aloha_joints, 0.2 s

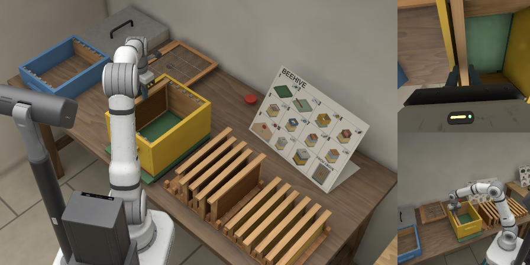R joints -11 20 99 0 61 42, 564 93 206, 0 0 -100, -53 -85 0, 25. Torso joints 349. Base. Camera -817 -396 1552, 67 13 -73, 19 -98 0
[-0.184, 0.343, 1.733, -0.002, 1.063, 0.741, 0.23, 0.349, 0.000, 0.000, 0.000]

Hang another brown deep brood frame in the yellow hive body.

[-0.176, 0.314, 1.722, -0.002, 1.104, 0.732, 0.29, 0.349, 0.000, 0.000, 0.000]
